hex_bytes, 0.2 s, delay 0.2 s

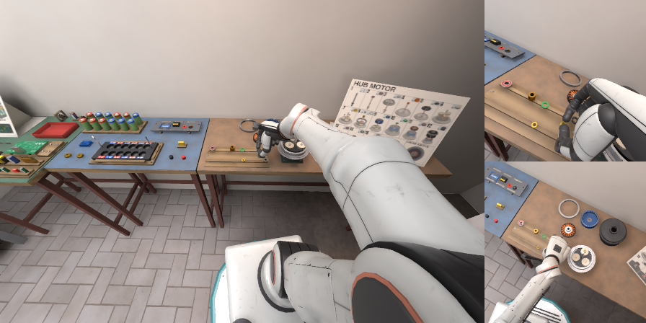R 73 504 502, -27 96 0, -1 0 100, 0, tips 25 51 155, 26 80 157, 9 63 90, -14 59 80, -31 58 73. Base. Head -9 49. Camera 1415, 0 75 66, 100 0 0

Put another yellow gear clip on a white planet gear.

6A588360B7898089D1FFF800800800800800800800800800800800800800800800800800800800800
